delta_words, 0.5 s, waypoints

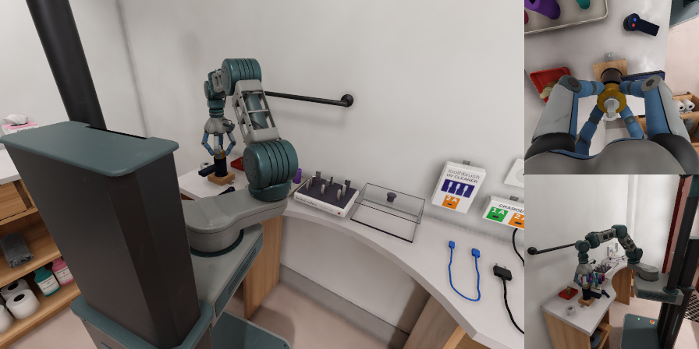R -181 412 979, 0 100 0, -100 0 -1, 41, tips 0 -30 156, 30 0 157, 0 30 157, -30 0 157. Base. Camera 1351, 1 47 88, 100 -1 0

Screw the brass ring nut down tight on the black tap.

R up 1 cw 58 close 15t500532481i454500468m500454468r546500467 B500500500
